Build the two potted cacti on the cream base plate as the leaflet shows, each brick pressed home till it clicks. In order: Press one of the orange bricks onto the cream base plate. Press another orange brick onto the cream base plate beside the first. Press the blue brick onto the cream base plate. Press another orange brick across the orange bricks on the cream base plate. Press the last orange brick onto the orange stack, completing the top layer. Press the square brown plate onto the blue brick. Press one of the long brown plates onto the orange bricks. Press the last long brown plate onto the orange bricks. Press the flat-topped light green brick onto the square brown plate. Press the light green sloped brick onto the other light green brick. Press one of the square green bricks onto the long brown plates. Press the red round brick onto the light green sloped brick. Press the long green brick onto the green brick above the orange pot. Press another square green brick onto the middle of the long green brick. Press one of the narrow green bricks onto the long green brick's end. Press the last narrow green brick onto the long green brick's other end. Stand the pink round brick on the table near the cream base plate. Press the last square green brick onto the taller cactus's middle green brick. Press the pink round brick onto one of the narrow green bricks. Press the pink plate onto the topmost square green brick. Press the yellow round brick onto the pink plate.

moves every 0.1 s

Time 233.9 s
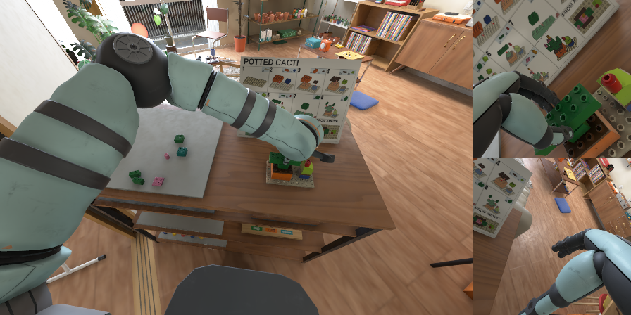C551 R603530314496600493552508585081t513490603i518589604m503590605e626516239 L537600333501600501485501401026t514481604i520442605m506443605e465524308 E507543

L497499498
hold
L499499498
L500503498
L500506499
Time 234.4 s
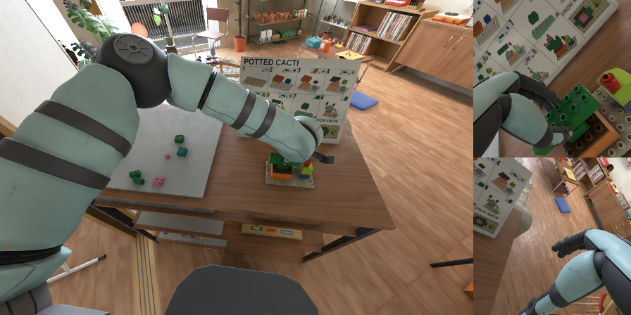C551 R603530314496600493552508585081t513490603i518589604m503590605e627516239 L537601333501600501485501401026t514481604i520442605m506443605e465524308 E507543

L499507499
L499506499
hold
hold
L499502499
L499500499
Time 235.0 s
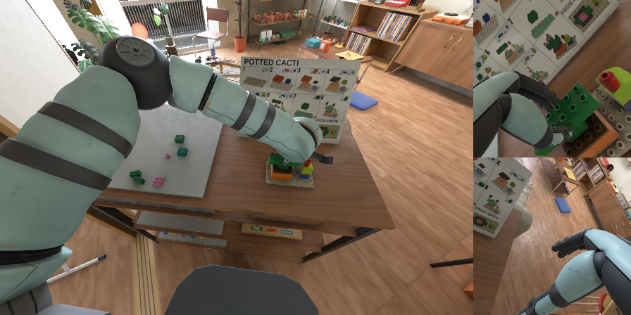C551 R603530314496600493552508585081t513490603i518589604m503590605e627516239 L537601333501600501485501401026t513481604i520443605m506443605e465525308 E507543

L500500499
hold
L499500499
hold
Lt502482495i499508498m499509497
L499499499t500494499i499503499m500503499
Lt500501500i500499500m500499500
L499499499t500501500i500499500m500499500
L499497499t500501500i500498500m500498500
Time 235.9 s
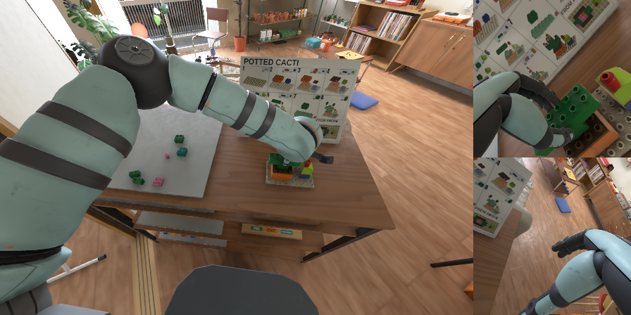C551 R603530314496600493552509585081t513490603i518589604m503590605e626516239 L537601333501600501485501401030t513483604i520441605m506441605e465524308 E507543

L499489499t500502500i500498500m500498500
L497480500t500505500i500494500m500493500
L488477503t500510500i500489500m500489500
L477480507500499500500t500510500i500489500m500488500
L465489513t500507500i500492500
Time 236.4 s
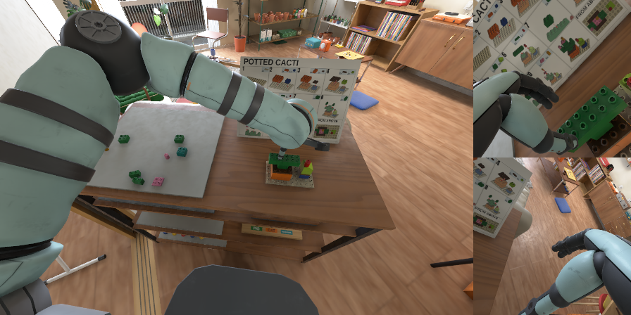C551 R603530314496600493552508585081t513490603i518589604m503590605e626516239 L530592336501600501486501401050t513493604i520430605m506429606e459519308 E507543

L456499518499499500500
L452504519499498500500t500501500
L451505519
L451505519500499501500
L450504519500499501500
